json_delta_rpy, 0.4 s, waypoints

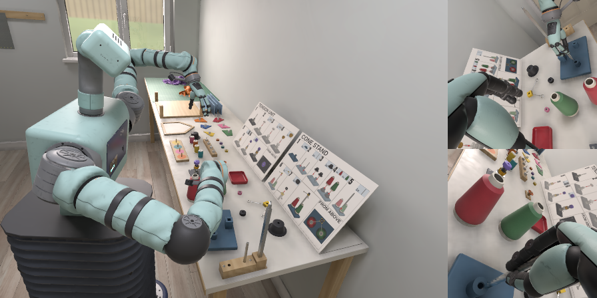R 414 36 114, 1 5 -100, 23 97 6, 0, tips 12 32 104, 20 43 105, 6 45 105. L 332 330 335, 0 0 -100, -70 72 0, 81, tips 13 10 103, 18 -89 104, 3 -90 105. Base. Camera 376 -724 701, 7 89 -46, 100 -3 8

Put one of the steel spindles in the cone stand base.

{"right": {"position": {"x": -2.8, "y": 0.2, "z": -1.6}, "thumb": {"thumb_x": 0.3, "thumb_y": 6.2, "thumb_z": -1.7}, "index": {"index_x": -1.2, "index_y": -3.1, "index_z": -0.7}, "middle": {"middle_x": -0.3, "middle_y": -2.8, "middle_z": -1.5}}, "left": {"position": {"x": -0.1, "y": -0.3, "z": 0.1}, "rotation": {"roll": 0.1, "pitch": 0.0, "yaw": 0.0}}}
